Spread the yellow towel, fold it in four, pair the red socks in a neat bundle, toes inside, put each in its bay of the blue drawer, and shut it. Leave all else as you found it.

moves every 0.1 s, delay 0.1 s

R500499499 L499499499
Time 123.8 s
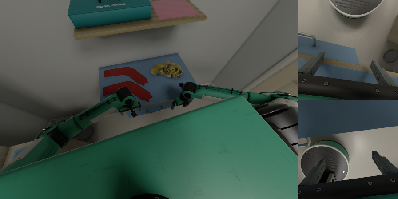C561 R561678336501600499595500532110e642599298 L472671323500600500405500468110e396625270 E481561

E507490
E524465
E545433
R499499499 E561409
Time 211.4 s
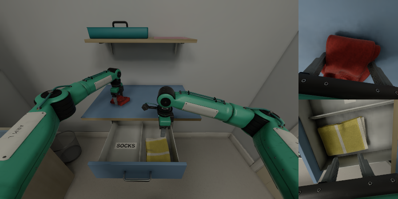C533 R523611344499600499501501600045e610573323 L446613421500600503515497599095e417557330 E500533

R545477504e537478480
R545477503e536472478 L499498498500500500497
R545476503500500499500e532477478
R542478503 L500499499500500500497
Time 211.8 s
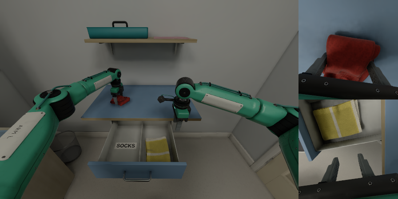C533 R541602346499600500501500600045e625565314 L445613421500600503516497599089e417558329 E500533

R527487502
L500498499500500500497
R500499499
L499500498500500500497
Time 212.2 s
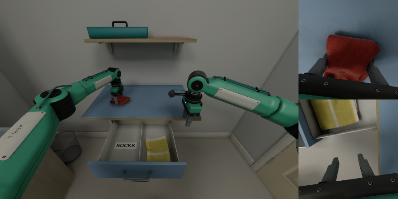C533 R551596347500600500501500600045e633561308 L445612421500600503516497599083e417557330 E500533

hold
L500499499501500500497
hold
L499499498500500500497
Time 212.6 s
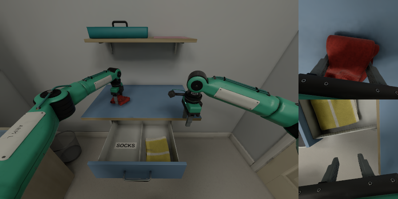C533 R551596347500600500501500600045e633561308 L445612421500600504516496599077e417557330 E500533

L499499498
L500499498500500500497
hold
L500499499500500500497
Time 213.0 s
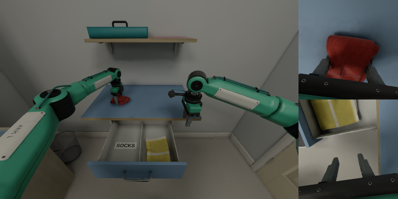C533 R551596347500600500501500600045e633561308 L445612421500600504516497599071e417557329 E500533

L499499499
L500499498500500500497
hold
L500499499500500500497
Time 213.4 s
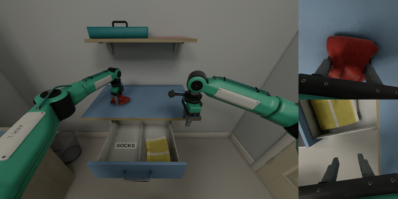C533 R551596347500600500501500600045e633561308 L445612421500600503516497599065e417557330 E500533

L499499499
L500499498500500500497
hold
L500499499501500500497
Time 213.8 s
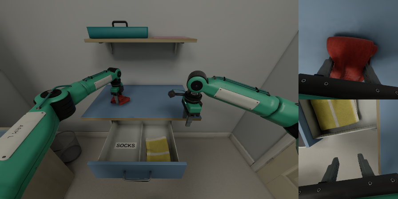C533 R551596347500600500501500600045e633561308 L445612421500600503516497599059e417557330 E500533

L499499499
L499499498500500500497
hold
L500499499500500500497
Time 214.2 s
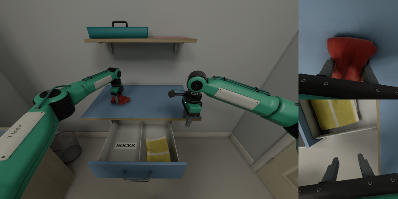C533 R551596347500600500501500600045e633561308 L445612421500600504516496599054e417557329 E500533

hold
L500499498500500500497
hold
L500499498500500499497
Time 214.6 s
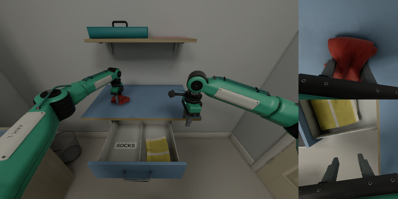C533 R551596347500600500501500600045e633561308 L445612421500600504516497599048e417557330 E500533

hold
L499500499500500500497
hold
L500499498500500500497
